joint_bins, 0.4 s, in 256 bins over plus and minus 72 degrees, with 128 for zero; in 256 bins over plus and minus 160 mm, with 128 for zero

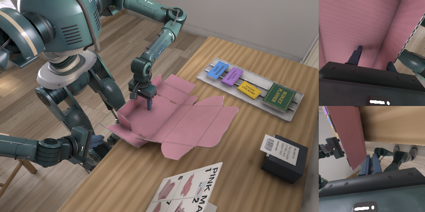R joints 39 83 -67 114 127 -48 0, 342 -242 67, 5 76 -65, 7 -66 -75, 7. L joints 73 20 -98 107 71 -81 -2, 353 20 15, 0 -1 -100, -100 2 0, 53. Torso joints 387. Base. Camera 753 -505 744, -34 57 -75, 85 52 0

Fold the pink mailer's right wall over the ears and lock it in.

123 106 135 92 154 107 84 14 128 128 128 128 128 128 128 124 128 128 128 128
